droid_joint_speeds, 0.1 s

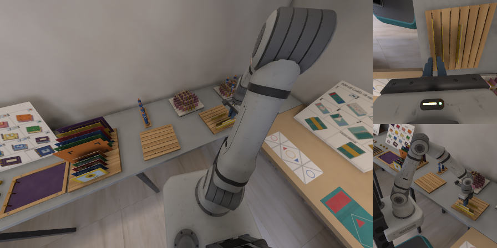R joints 32 21 120 0 40 42, 435 -230 905, 0 1 -100, 96 28 0, 10. Torso joints 458. Camera -3 135 1482, 60 -12 -79, -19 -98 0

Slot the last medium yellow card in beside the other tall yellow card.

[0.01, 0.02, -0.02, 0.00, 0.00, -0.01, 0.91, 0.000]
